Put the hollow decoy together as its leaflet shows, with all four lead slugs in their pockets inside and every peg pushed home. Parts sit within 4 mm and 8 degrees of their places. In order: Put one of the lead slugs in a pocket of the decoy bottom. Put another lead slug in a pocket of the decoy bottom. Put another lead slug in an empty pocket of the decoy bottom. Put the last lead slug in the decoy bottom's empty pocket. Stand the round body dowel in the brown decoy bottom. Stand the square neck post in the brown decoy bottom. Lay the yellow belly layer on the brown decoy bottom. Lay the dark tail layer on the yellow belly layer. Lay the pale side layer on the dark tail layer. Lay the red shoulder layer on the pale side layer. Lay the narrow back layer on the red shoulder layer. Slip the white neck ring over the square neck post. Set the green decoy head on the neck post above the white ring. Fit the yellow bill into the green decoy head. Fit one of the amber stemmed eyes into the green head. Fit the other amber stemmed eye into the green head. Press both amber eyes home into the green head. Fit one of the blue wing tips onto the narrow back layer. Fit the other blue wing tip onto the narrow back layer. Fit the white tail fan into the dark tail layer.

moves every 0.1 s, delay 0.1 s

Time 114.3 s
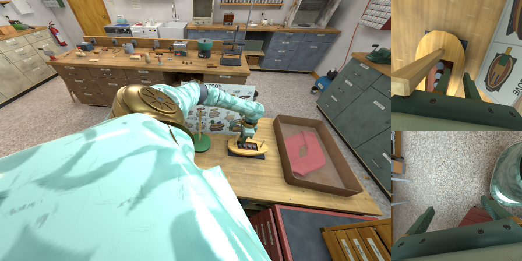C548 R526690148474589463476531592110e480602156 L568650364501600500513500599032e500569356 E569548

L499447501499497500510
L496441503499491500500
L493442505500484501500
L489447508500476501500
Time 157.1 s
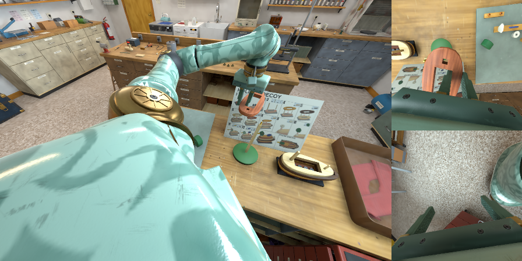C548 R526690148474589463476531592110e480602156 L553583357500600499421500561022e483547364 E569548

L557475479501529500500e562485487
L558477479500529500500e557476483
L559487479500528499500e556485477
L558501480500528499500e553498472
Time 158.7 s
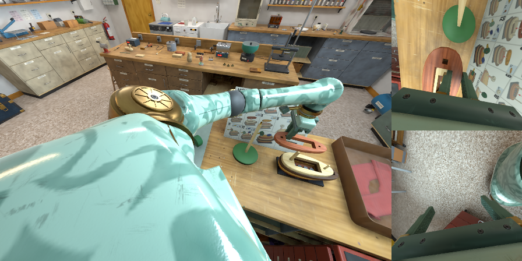C548 R526690148474589463476531592110e480602156 L602613340500600500533500594022e530568339 E569548

L500506500500500500500
hold
L500501500
L499500500
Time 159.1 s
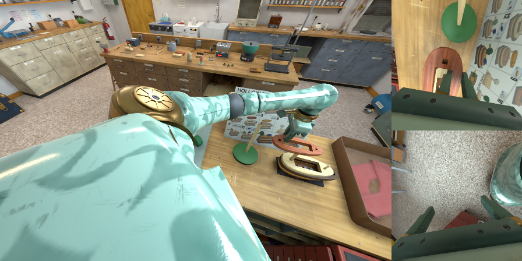C548 R526690148474589463476531592110e480602156 L602617340500600500533500594022e530570339 E569548

hold
hold
hold
B504496500
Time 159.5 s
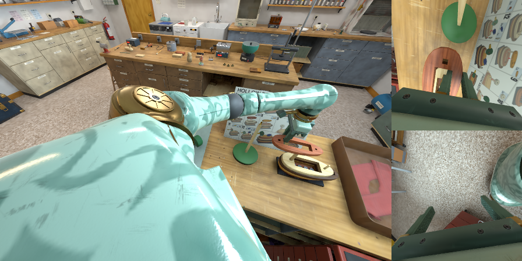C548 R526690148474589463476531592110e480602156 L602617340500600500533500594022e530570339 E569548

B511490500
B519483500
B524478500
B527475500
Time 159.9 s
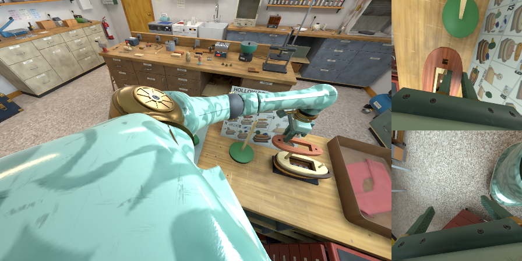C548 R526690148475589463476531592110e479602157 L602617340500600500533500594022e528570339 E569548

B527476500
B523479500
B518484500
B510490500
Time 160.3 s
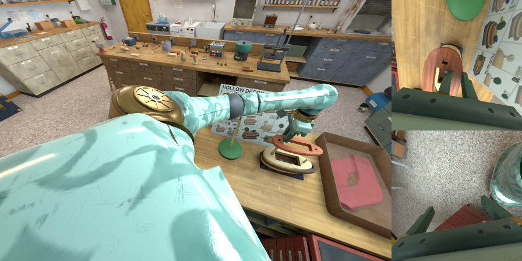C548 R526690148474589463476531592110e478602157 L602617340500600500533500594022e528570339 E569548

hold
hold
hold
hold
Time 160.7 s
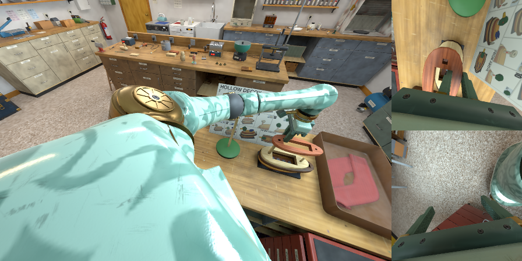C548 R526690148474589463476531592110e480602156 L602617340500600500533500594022e530570339 E569548

hold
hold
hold
hold
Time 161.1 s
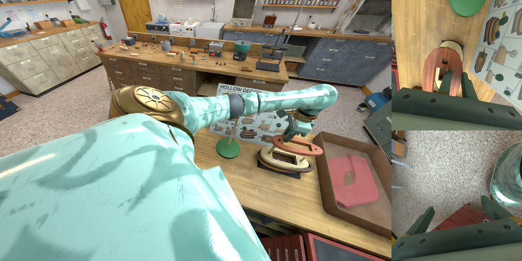C548 R526690148474589463476531592110e480602156 L602617340500600500533500594022e530570339 E569548

hold
L500502500
L499505500
L499505500
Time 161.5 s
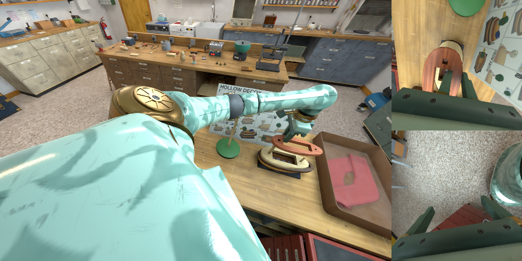C548 R526690148474589463476531592110e480602156 L602618340500600500533500594022e530570339 E569548

hold
L500500500
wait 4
L500503500500499499500
L500508500
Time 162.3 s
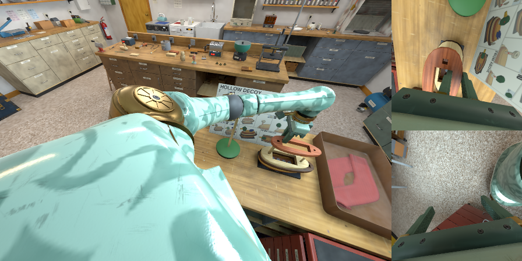C548 R526690148474589463476531592110e480602156 L602619340500600500533500594022e530571338 E569548

L499509500
L499508499
L500506499
L500503500
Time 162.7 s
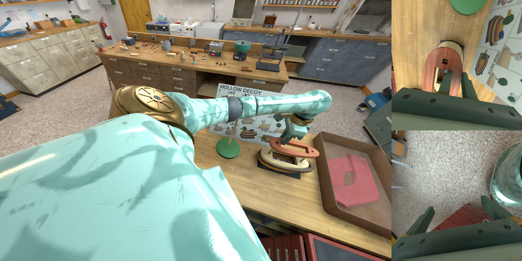C548 R526690148474589463476531592110e480602156 L602622340501600500532500595022e529573338 E569548

L500501500
hold
hold
hold
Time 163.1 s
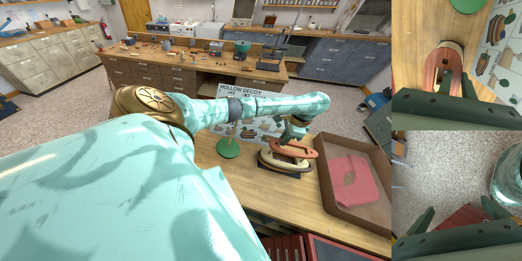C548 R526690148474589463476531592110e480602156 L602624340501600500532500595022e529573338 E569548

hold
L500508500
L500517500
L500520500
L500518500
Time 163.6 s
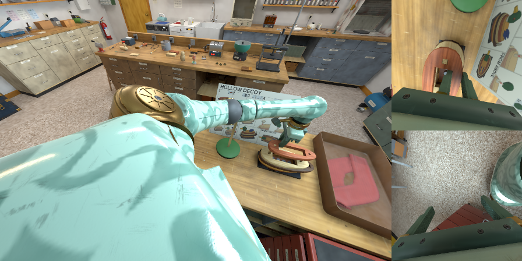C548 R526690148474589463476531592110e480602156 L602628340501600500533500595022e529574337 E569548

L499512500
L500506499
L500502499
hold
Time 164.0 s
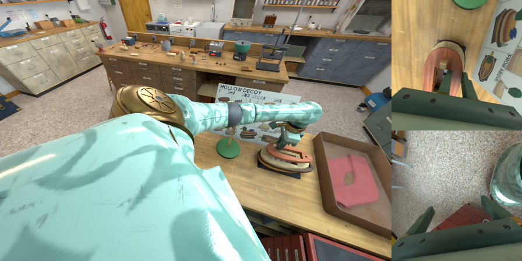C548 R526690148474589463476531592110e480602156 L602633340501600500532500595022e529576335 E569548

hold
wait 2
L500505500
L500510500
L500514500
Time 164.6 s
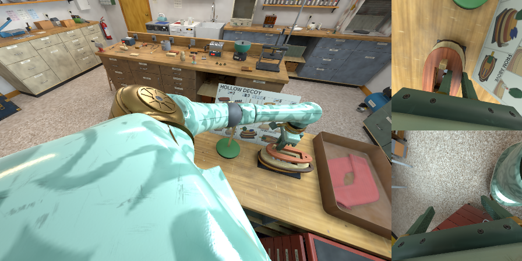C548 R526690148474589463476531592110e480602156 L602634340501600500532500595022e529577335 E569548

L500514500
L501510500
L501504500
L500501500
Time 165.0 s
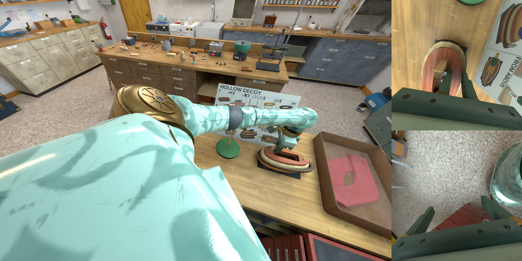C548 R526690148474589463476531592110e480602156 L602640340501600500532500595022e530578333 E569548

hold
hold
L500500500500499500510
L500500500500499500508
L500500500
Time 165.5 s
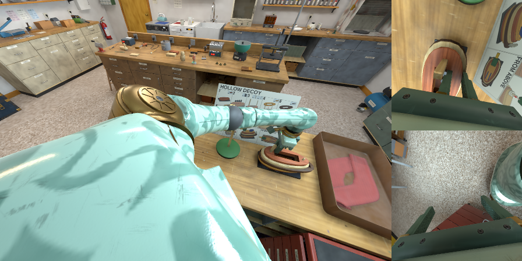C548 R526690148474589463476531592110e480602156 L602640340501600500532500595032e530578333 E569548

hold
L500496500
L500488500
L499475500
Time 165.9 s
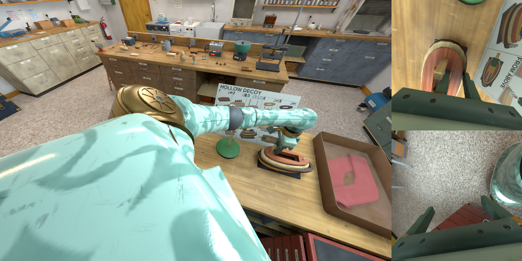C548 R526690148474589463476531592110e480602156 L602640340501600500532500595030e530578333 E569548

L499460500
L497448503500499500538
L493441505500495500500
L485444510500490500500
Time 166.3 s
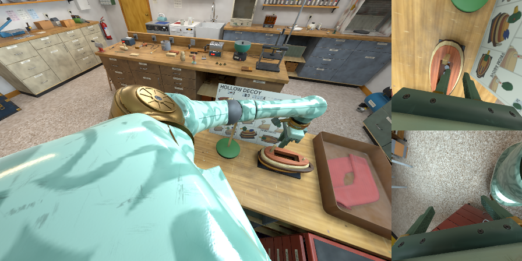C548 R526690148474589463476531592110e480602156 L602624341501600500531499595030e529574338 E569548

L478450517500484500500
L468462524499478501500
L458475531499475501500
L450489536499473501500
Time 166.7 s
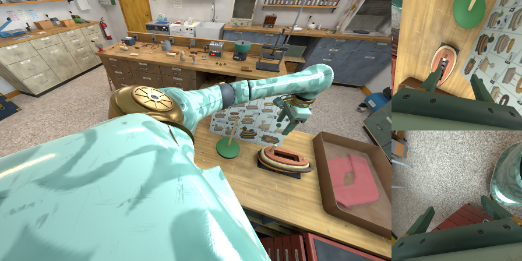C548 R526690148474589463476531592110e480602156 L593603347502600501509499600068e521565349 E569548

L446501539499472501500
L445510539500471501500
L445514537500471501500
L445515535500472501500
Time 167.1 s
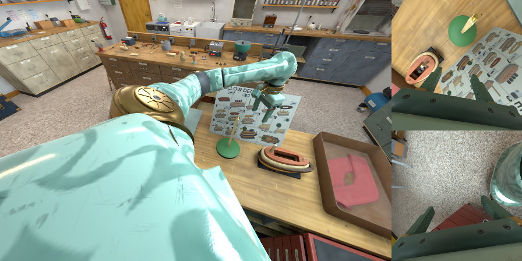C548 R526690148474589463476531592110e480602156 L571602363501600501469500595068e499561359 E569548

L444516534500472500500
L443516531500472500500
L443515529500472500500
L443514526499473500500
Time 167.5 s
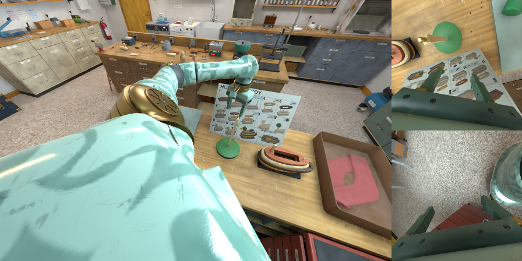C548 R526690148474589463476531592110e480602156 L550609376501600501436500577068e476555363 E569548

L444514524499474501500
L444515522500474501500
L443515520500474500500
L441514517500474500500
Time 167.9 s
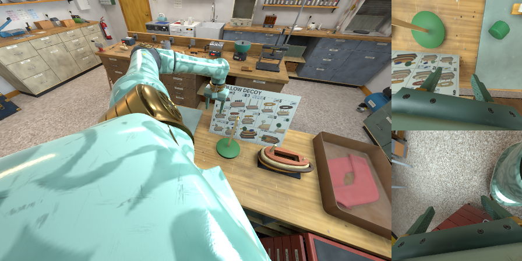C548 R526690148474589463476531592110e480602156 L523616389500600500409500541068e459540362 E569548

L440515515500473500500
L439515514500473500500
L438515512500473500500e487481491
L451512509500478500500e490491494
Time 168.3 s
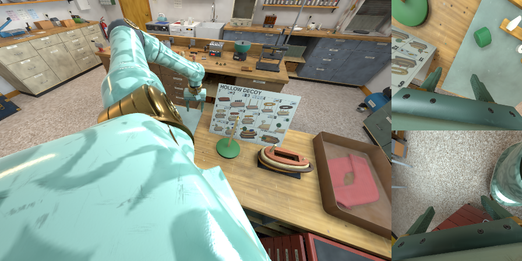C548 R526690148474589463476531592110e480602156 L497623396500600500400500502068e451526358 E569548

L476506504
hold
hold
hold
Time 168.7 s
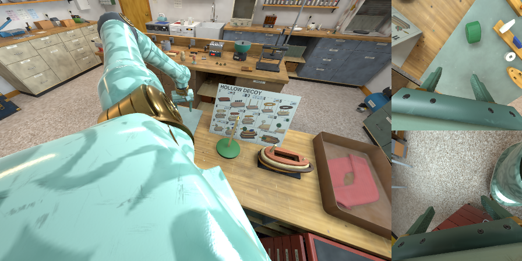C548 R526690148475589463476531592110e480602156 L484626398501600500401501483068e449523356 E569548

hold
L501499499
hold
hold
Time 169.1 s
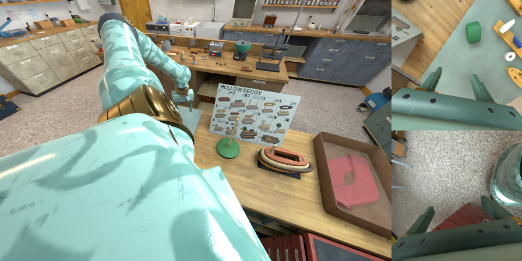C548 R526690148475589463476531592110e480602156 L484626398500600500401500483068e449523357 E569548

L500500499
hold
hold
L474506503500488500500
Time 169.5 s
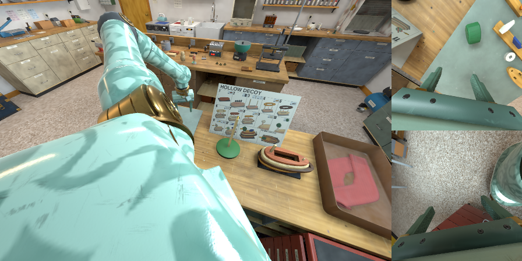C548 R526690148474589463476531592110e480602156 L484626398500600500401500483068e449523356 E569548

L447512505500476500500
L434515504501472500500
L435515502501472500500
L436514500500472501500
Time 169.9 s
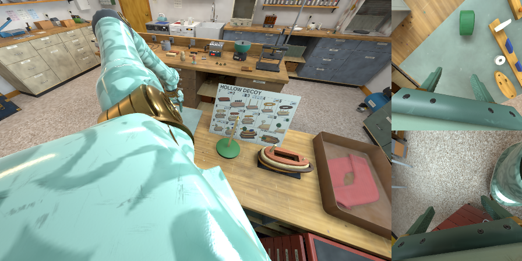C548 R526690148475589463476531592110e480602156 L467631399500600500410500457068e446522355 E569548

L438514497500473501500e486509494
L441513495500475500500e481514492
L445512495500477500500e479517490
L452511494500480501500e480518490
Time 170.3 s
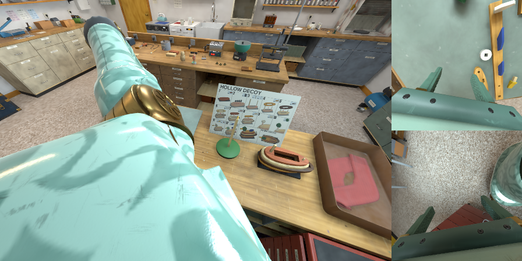C548 R526690148474589463476531592110e480602156 L440637398500600500434501425068e440526352 E569548

L459510493500482501500e483515490
L461509494500483500500e484517490
L460509494500484500500e483520488
L466508495500488501500e483521487
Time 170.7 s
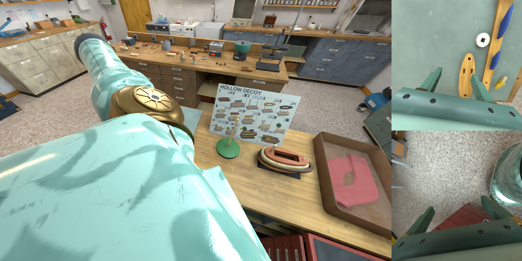C548 R526690148474589463476531592110e480602156 L421642396501600500457501409068e432533348 E569548

L472507497500492501500e483521483
L476507497500494501500e482526483
Re500499500 L476508496500496500500e486528483
L479508497500498500500e492525487
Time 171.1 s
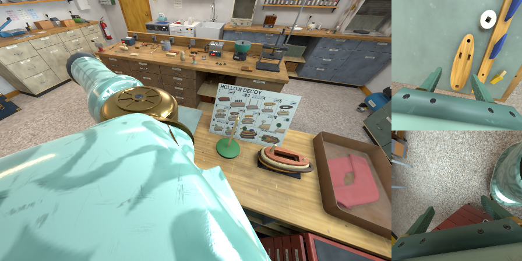C548 R526690148474589463476531592110e480602156 L408645395500600500471500404068e424543341 E569548

L484508498e496523492
L491507499e498518493
L495505499e499512496
L497503500e501506498
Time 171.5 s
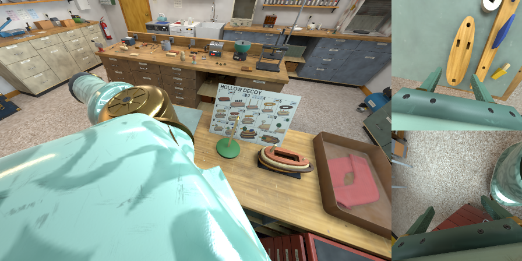C548 R526690148475589463476531592110e480602156 L401648394500600500473500404068e422553337 E569548

Le500505499
L500500500
hold
hold
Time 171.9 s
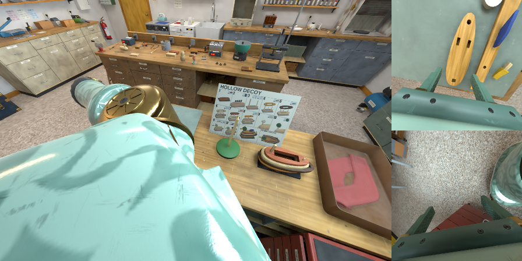C548 R526690148475589463476531592110e480602156 L401650394500600500473500404068e422556336 E569548

hold
hold
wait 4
L500505501
L500512502
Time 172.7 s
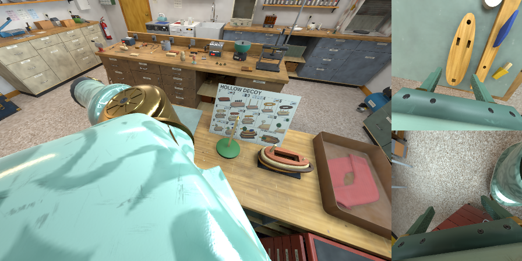C548 R526690148474589463476531592110e480602156 L401649394500600500473500404068e422555336 E569548

L501516501
L500517500
L500512499
L500506499
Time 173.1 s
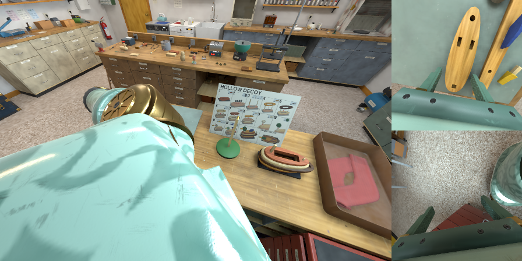C548 R526690148474589463476531592110e480602156 L401656394500600500473501404068e425564336 E569548

L500502500
hold
hold
L500499500500500500460
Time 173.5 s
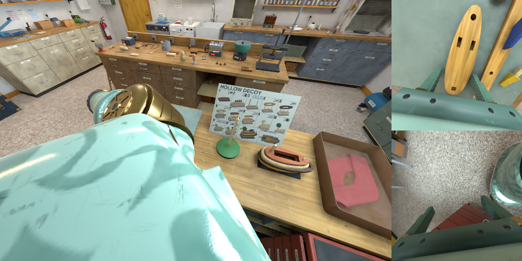C548 R526690148474589463476531592110e480602156 L401657394500600500473501404068e427566337 E569548

L500499500500500500460
L500499500500500500460
L500500500500500500490
L500500500500500500490
L500500499500500500490
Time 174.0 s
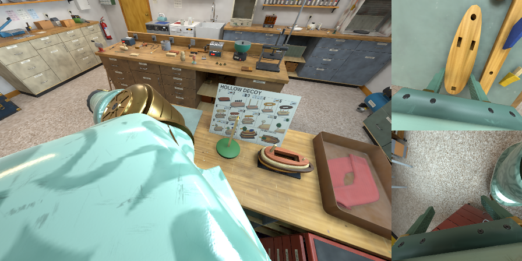C548 R526690148474589463476531592110e480602156 L401657394500600500473500404052e427566337 E569548

hold
hold
hold
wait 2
L500495500e496499496
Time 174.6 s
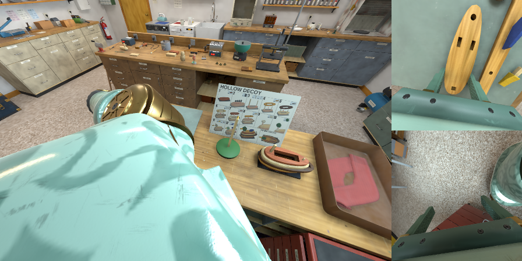C548 R526690148474589463476531592110e480602156 L401657394500600500473500404052e426566336 E569548

L502490501
L510482503
L521477505
L539477507500501500500
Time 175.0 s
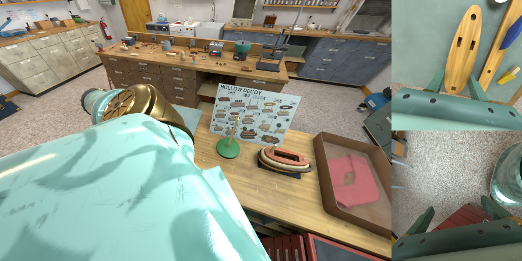C548 R526690148475589463476531592110e480602156 L402653394500600500473500404052e423562335 E569548

L554480510
L562482512
L565484513
L566485512
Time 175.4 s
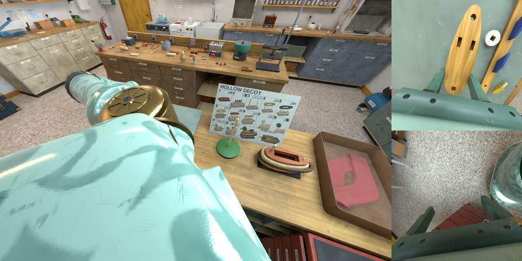C548 R526690148474589463476531592110e480602156 L423644398499600501472500404052e422550337 E569548

L566485511500501499500
L566484508
L566484506e520494519
L566484504
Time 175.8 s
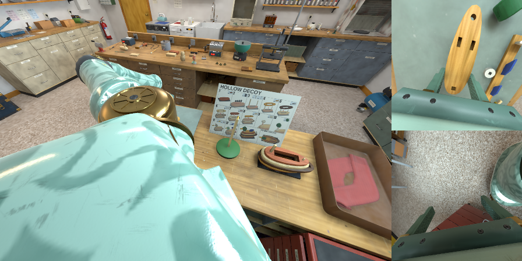C548 R526690148474589463476531592110e480602156 L451638403500600501471501404052e429543346 E569548

L566483502500501500500
L566484498
L566484495
L565483492
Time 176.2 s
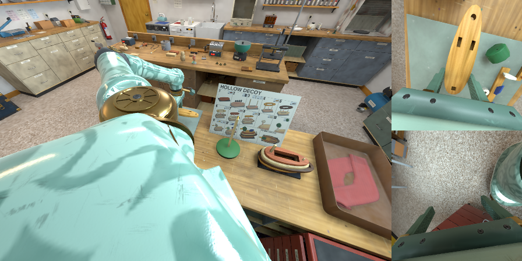C548 R526690148474589463476531592110e480602156 L479631403500600501470500405052e440541353 E569548

L564483490
L565484487499501499500
L565484484
L563483481500501500500
